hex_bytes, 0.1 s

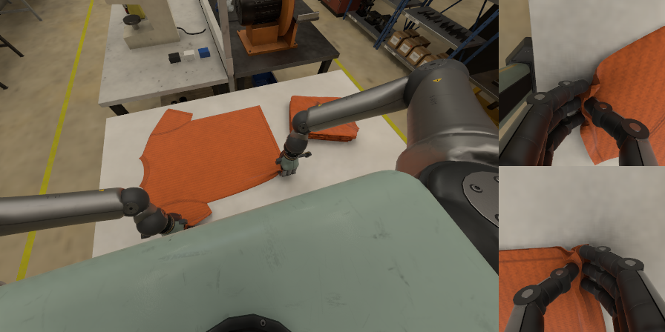R 165 721 338, 0 100 1, 29 1 -96, 2, tips 0 -13 145, 23 6 147, 0 7 148, -23 4 147. L -271 721 71, 0 100 1, -29 -1 96, 1, tips 0 11 145, 23 -1 147, 0 -7 147, -23 -2 147. Base. Camera 740, 0 90 44, 100 0 0

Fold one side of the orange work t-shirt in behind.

800800800800800800FFF800800800800800800800800800800800800800800800800800800FFF8007817AF8008497CC8008427D98008567D5800800800
